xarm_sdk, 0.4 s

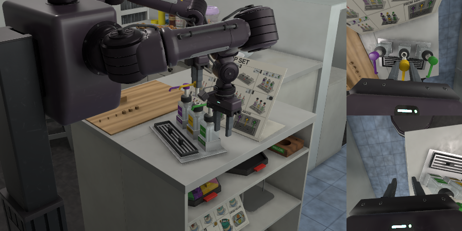R 490 -157 159, 0 0 -100, 4 100 0, 40. L 601 74 231, 0 0 -100, -31 -95 0, 26. Base. Camera -426 -934 783, 60 67 -43, 74 -67 -1
right.set_servo_cartesian([490.5, -156.7, 159.4, -180.0, 0.1, 177.7])
right.set_gripper_position(312)
left.set_servo_cartesian([600.9, 74.3, 231.0, -180.0, 0.0, -18.1])
left.set_gripper_position(202)
base.move(0.0, 0.0, 0.0)

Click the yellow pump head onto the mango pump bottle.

right.set_servo_cartesian([490.6, -156.9, 159.2, -180.0, 0.1, 177.7])
left.set_servo_cartesian([604.0, 73.4, 210.3, -180.0, 0.0, -18.6])
left.set_gripper_position(0)
base.move(0.1, 0.2, 0.0)
